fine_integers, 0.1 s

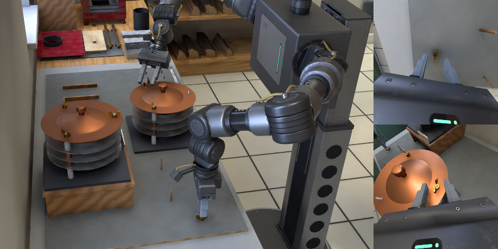R 518 -167 176, 40 69 -60, 87 -50 0, 38. L 449 392 55, 0 0 -100, -12 -99 0, 38. Base. Camera 771 1452 1019, -21 -82 -53, -97 22 3
51816,-16707,17649,-21349,-12359,-10714,3806,44856,39180,5459,-31356,1852,-6,3845,0,0,0

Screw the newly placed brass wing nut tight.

51998,-16612,17875,-22470,-13145,-9163,3806,44894,39215,5416,-31361,1853,-1,3845,-1,1,-2
